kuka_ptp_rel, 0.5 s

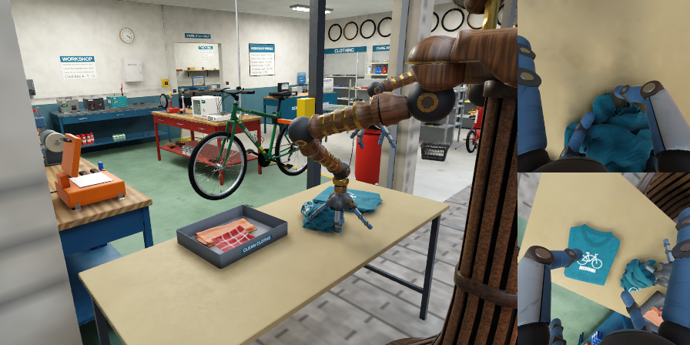R joints 63 105 -104 114 99 -71 -31, 616 -354 377, 0 0 -100, 21 98 0, 110, tips 0 -65 179, 146 0 158, 0 65 179, -146 0 158. L joints 16 77 -126 93 72 -57 24, 559 -13 31, -1 0 -100, -45 89 0, 60, tips 0 40 179, 145 0 158, 0 -40 178, -146 0 157. Torso joints 503. Base. Camera -354 1295 789, 72 -63 -29, -66 -75 -3

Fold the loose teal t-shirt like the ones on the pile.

R: GRIP(110.3)
L: PTP_REL {A1 -0.20, A2 -0.66, A3 -0.13, A4 -0.87, A5 -0.26, A6 0.25, A7 -0.31}
L: GRIP(59.8)
